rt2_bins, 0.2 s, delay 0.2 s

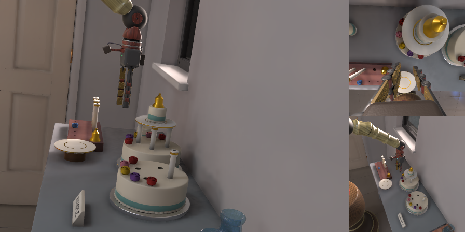R 571 -191 221, 0 -1 -100, -30 -95 1, 34. Base. Camera -105 -1398 509, 58 78 -22, 81 -56 15

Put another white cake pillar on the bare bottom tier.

0 132 167 129 128 128 125 189 128 128 128
